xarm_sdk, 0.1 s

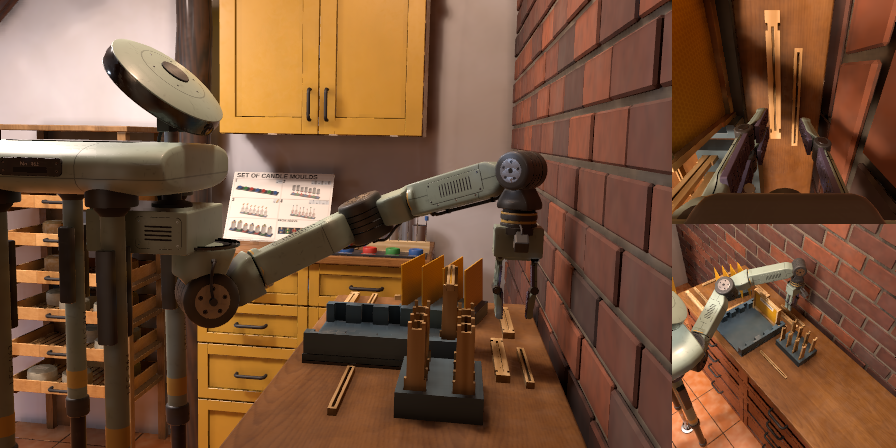R 816 -30 115, -1 0 -100, 100 0 -1, 40. Base. Camera 707 -1307 411, -17 98 -12, 99 17 2
arm.set_servo_cartesian([815.8, -30.0, 114.7, -179.7, 0.1, 89.9])
arm.set_gripper_position(282)
base.move(0.0, 0.0, 0.0)

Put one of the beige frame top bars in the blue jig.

arm.set_servo_cartesian([814.7, -29.4, 97.2, -180.0, 0.2, 89.8])
base.move(-0.1, 0.1, 0.0)
